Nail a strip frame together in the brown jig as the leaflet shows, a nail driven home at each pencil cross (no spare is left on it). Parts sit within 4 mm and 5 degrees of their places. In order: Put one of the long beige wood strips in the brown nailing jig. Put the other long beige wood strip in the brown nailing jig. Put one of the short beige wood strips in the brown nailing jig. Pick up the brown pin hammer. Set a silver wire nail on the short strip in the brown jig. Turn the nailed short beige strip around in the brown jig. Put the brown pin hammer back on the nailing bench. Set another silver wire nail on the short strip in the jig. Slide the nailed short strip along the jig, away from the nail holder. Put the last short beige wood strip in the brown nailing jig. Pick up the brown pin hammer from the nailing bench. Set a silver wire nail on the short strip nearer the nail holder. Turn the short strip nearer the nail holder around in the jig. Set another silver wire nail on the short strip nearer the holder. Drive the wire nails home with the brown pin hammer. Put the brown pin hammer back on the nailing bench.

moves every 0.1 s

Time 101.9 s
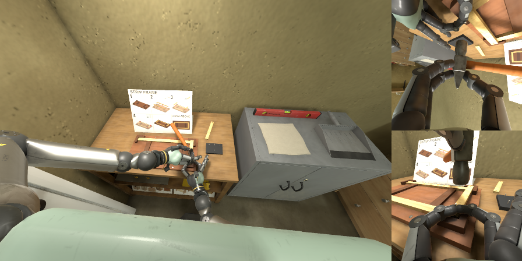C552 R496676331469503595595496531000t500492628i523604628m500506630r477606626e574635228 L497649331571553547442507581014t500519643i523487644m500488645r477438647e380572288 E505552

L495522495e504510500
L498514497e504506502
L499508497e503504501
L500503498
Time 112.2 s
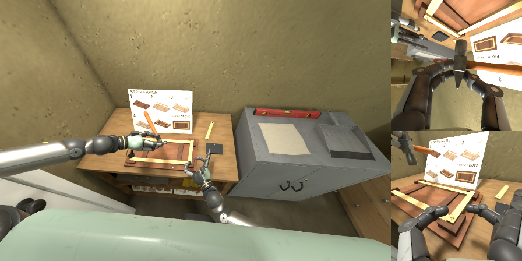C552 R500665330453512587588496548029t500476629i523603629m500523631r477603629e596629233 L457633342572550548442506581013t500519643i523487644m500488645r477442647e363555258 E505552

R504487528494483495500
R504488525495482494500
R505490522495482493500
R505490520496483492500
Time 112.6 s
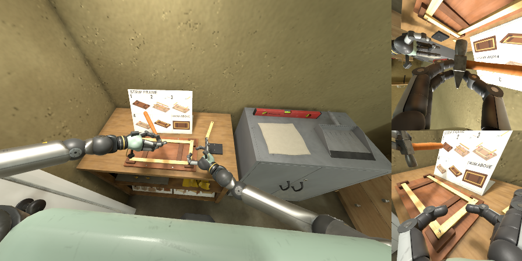C552 R501660341434524571572493569031t500475629i523603629m500524631r477603629e609620248 L456633342572550548442506581013t500519643i523487644m500488645r477442647e363555258 E505552

R505491517497483492500
R506491515498483491500e514474537
R506492513499483490500e511473536
R506493511499484490500
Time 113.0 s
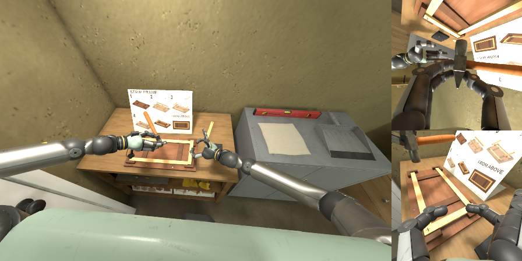C552 R503657348423536553552487584031t500475629i523603629m500524631r477603629e615610263 L456633342572550548442506581013t500519643i523487644m500488645r477442647e362555258 E505552

R505493508499484489500
R505494506500485488500
R505495505501485488500
R505495503502485488500
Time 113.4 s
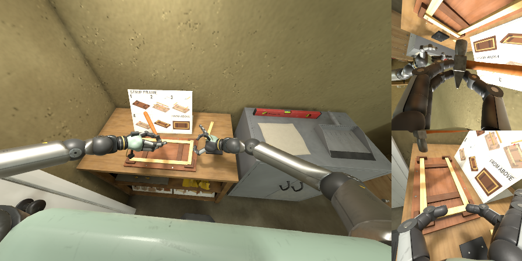C552 R504656351420549535529480593031t500475629i523603629m500524631r477603629e616601274 L456633342572550548442506581013t500519643i523487644m500488645r477442647e362555257 E505552

R505495502503486488500
R505496501503486487500
R504497499502486487500
R504497499502487487500
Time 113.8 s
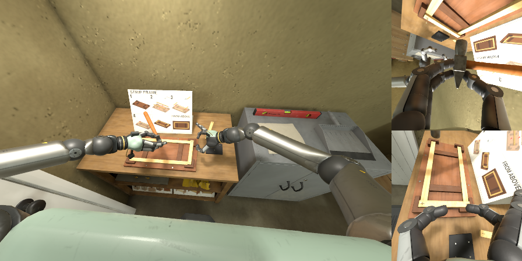C552 R506655351425563522505473596031t500475629i523603629m500524631r477603629e613593284 L456633342572550548442506581013t500519643i523487644m500488645r477442647e362555257 E505552

R503498497503487487500
R504498497504487486500
R504499496504487486500e487479522
R503499496503487487500
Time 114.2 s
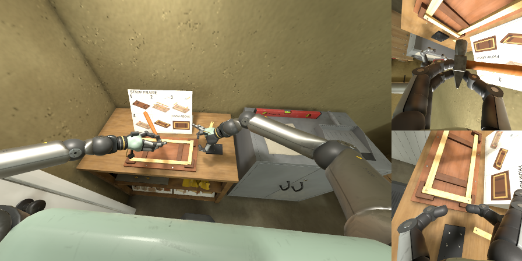C552 R508655350436576512481469593031t500475629i523603629m500524631r477603629e609585293 L456633342572550548442506581013t500519643i523487644m500488645r477442647e362555257 E505552

R502499495503487487500
R503499495503487487500
R502500494504487487500
R502501493504486487500
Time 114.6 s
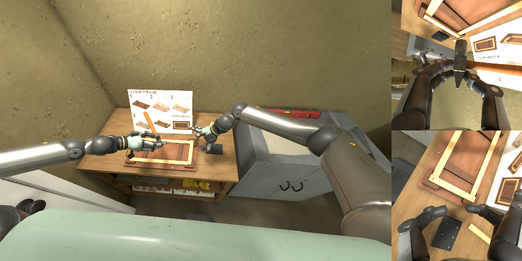C552 R509655348450586505457470585031t500475629i523603629m500524631r477603629e603578300 L456633342572550548442506581013t500519643i523487644m500488645r477442647e362555257 E505552

R502501493503486488500
R501501494503486488500
R501502493503486488500
R500502493503485489500
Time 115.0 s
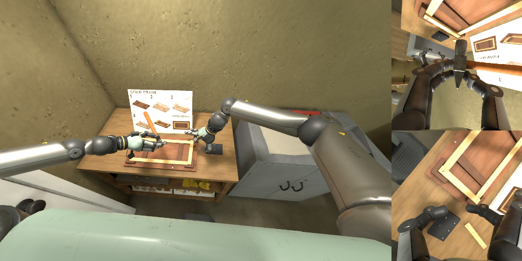C552 R509656346466594500435476573031t500475629i523603629m500524631r477603629e594572306 L456633342572550548442506581013t500519643i523487644m500488645r477442647e363555257 E505552

R500503493503485489500
R499504493503484490500
R498503494503484491500e475488510
R498504494503484491500
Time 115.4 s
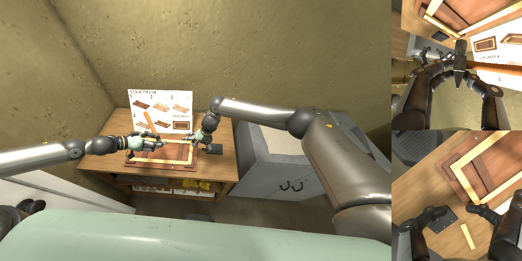C552 R509659343480598498417484554031t500475629i523603629m500524631r477603629e585568310 L456633342572550548442506581013t500519643i523487644m500488645r477442647e363555257 E505552

R497505495502484491500
R495506496502483492500
R493506498502483493500
R491508500502483494500
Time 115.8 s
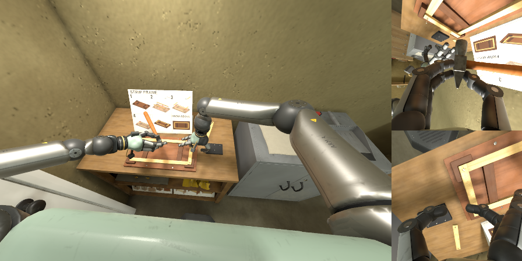C552 R507661342493600498405494531031t500475629i523603629m500524631r477603629e574565312 L457633342572550548442506581013t500519643i523487644m500488645r477442647e363555257 E505552

R485510505502483495500
R481511510502484496500
R480510512502488497500
R483508512502493499500
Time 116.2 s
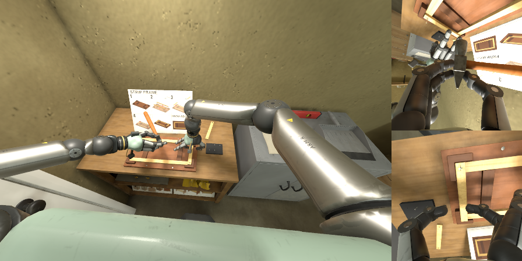C552 R500666346499600499400500509031t500475629i523603629m500524631r477603629e558565312 L457633342572550548442506581013t500519643i523487644m500488645r477442647e363555257 E505552

R491504507
R498500501501500500500
hold
hold
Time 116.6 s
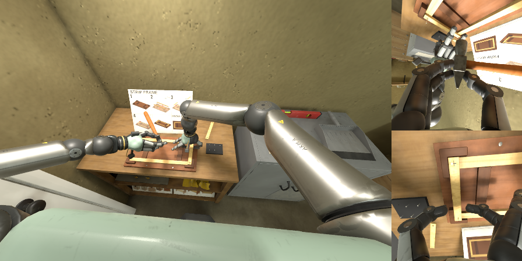C552 R497667348500600500400500507031t500475629i523603629m500524631r477603629e554566312 L457633342572550548442506581013t500519643i523487644m500488645r477442647e363555257 E505552

R502509499
R501519499
R501524498
R501523498
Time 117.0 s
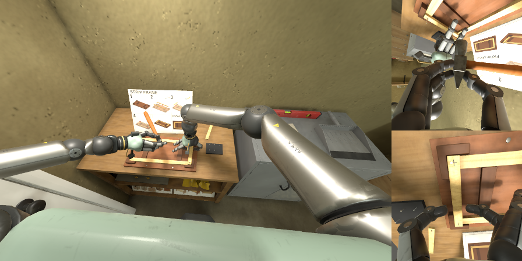C552 R497674348500600500400500507031t500475629i523603629m500524631r477603629e552570311 L457633342572550548442506581013t500519643i523487644m500488645r477442647e363555257 E505552

R502518498
R502512498
R501506499
R501501499500501500500
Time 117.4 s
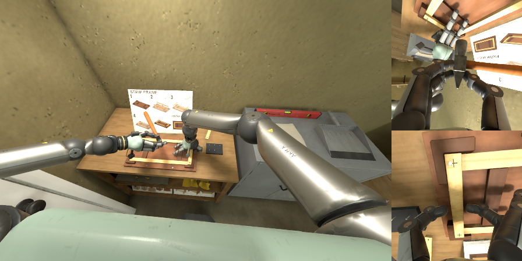C552 R497681348500600500400500507031t500475629i523603629m500524631r477603629e550574309 L457633342572550548442506581013t500519643i523487644m500488645r477442647e363555257 E505552

hold
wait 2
R501499498
hold
R501499497
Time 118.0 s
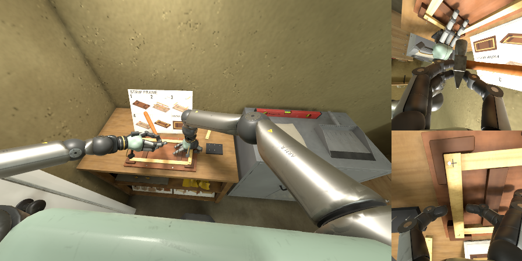C552 R497681348500600500400500508031t500475629i523603629m500524631r477603629e550574309 L457633342572550548442506581013t500519643i523487644m500488645r477442647e363555257 E505552

hold
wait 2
Rt500505500m500497500
Rt500506500m500495500
hold
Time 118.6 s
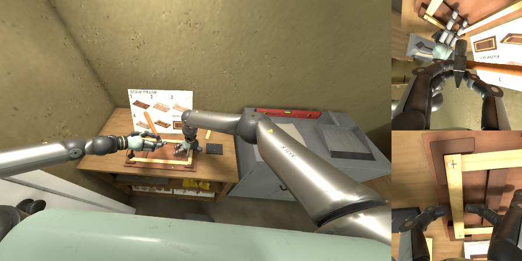C552 R497681348500600500400500508026t500477629i523603629m500522631r477603629e550574309 L457633342572550548442506581013t500519643i523487644m500488645r477442647e363555257 E505552

Rm500495500
Rt500502500m500495500
Rt500502500m500495500
Rt500503500m500501500
Rt500499500m500499500
Rt500502498i500498502m500493497r500498501
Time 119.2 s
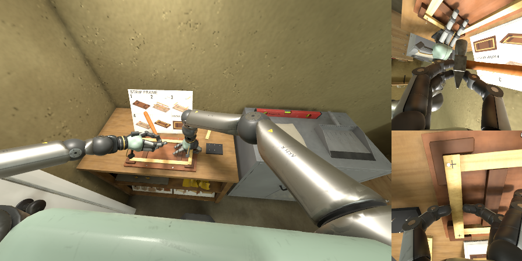C552 R497681348500600500400500508019t500481629i523603629m500518631r477603629e550574309 L457633342572550548442506581013t500519643i523487644m500488645r477442647e363555257 E505552

Rt500505497i500495505m500487494r500495504
Rt500508496i500494505m500485492r500494505
Rt500507496i500493505r500494505
Rt500508496i500494505m500486493r500494505
